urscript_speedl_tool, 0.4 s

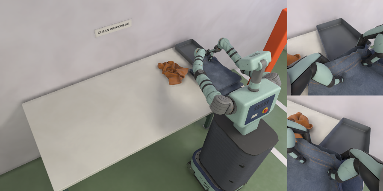R 612 1466 1727, -20 83 -52, -48 39 79, 17, tips 16 33 102, 17 72 108, 3 51 107. L 543 1465 1681, 58 81 -2, 51 -39 -77, 6, tips 13 -26 105, 16 -46 106, 4 -45 105. Base. Camera 1554, 2 75 66, 100 -3 0

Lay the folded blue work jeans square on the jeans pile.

speedl(in_tool([-0.007, -0.009, 0.015, 0.06, 0.01, 0.03]), a=5) # right
rq_move(249) # right
set_thumb([0.000, 0.000, 0.000]) # right
set_index([0.000, 0.000, 0.000]) # right
set_middle([0.000, 0.000, 0.000]) # right
speedl(in_tool([-0.008, 0.009, 0.013, -0.07, 0.00, -0.03]), a=5) # left
rq_move(255) # left
set_thumb([0.000, 0.000, 0.000]) # left
set_index([0.000, 0.000, 0.000]) # left
set_middle([0.000, 0.000, 0.000]) # left
set_base([0.000, 0.000, 0.000])
